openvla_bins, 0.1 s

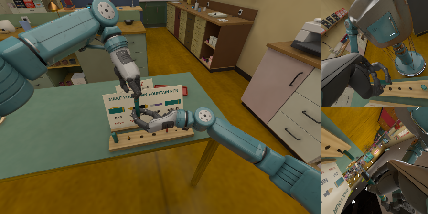R -78 20 483, -77 -44 46, -64 51 -58, 10, tips 17 36 125, 22 62 127, 5 60 129. L -95 -38 430, 0 72 69, -68 -51 53, 11, tips 18 -28 106, 18 -65 108, 6 -44 66. Base. Head -6 43. Camera 520, 0 -73 -68

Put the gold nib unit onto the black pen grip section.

131 129 127 115 128 132 0 128 128 128 128 128 128 128 128 128 123 128 128 128 118 116 32 128 128 128 128 128 128 128 129 129 128 128 128 128 128
